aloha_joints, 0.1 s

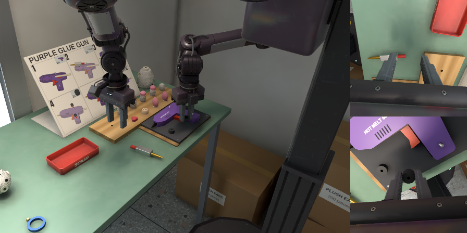R joints 21 14 -57 83 -78 -64 -22, 330 -15 69, 0 0 -100, -46 -89 0, 22. L joints 85 46 -124 98 -54 -8 50, 427 244 144, 0 0 -100, 100 0 0, 42. Torso joints 927. Base. Camera -154 832 705, 44 -71 -55, -82 -56 6
[1.489, 0.807, -2.156, 1.716, -0.936, -0.143, 0.880, 0.39, 0.374, 0.247, -0.991, 1.456, -1.355, -1.115, -0.390, 0.20, 0.927, 0.000, 0.000, 0.000]

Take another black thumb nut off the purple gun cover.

[1.489, 0.806, -2.156, 1.716, -0.936, -0.143, 0.881, 0.39, 0.280, 0.219, -0.901, 1.443, -1.245, -1.204, -0.091, 0.11, 0.927, 0.000, 0.000, 0.000]
